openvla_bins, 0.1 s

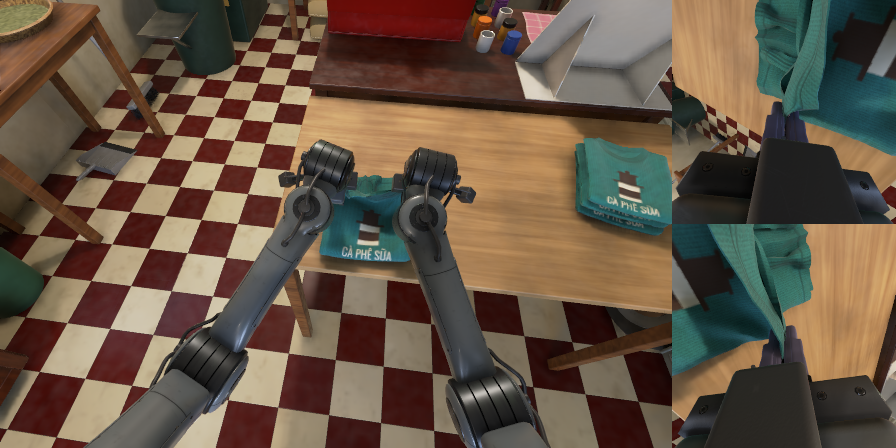R 162 -71 718, 6 5 100, 11 -99 4, 7. L 2 -83 726, 6 5 100, -11 99 -4, 6. Base. Head 8 58. Camera 1436, 0 -53 -85

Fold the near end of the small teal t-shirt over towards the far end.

128 127 133 124 128 128 15 128 128 133 123 127 128 15 128 128 128 128 128
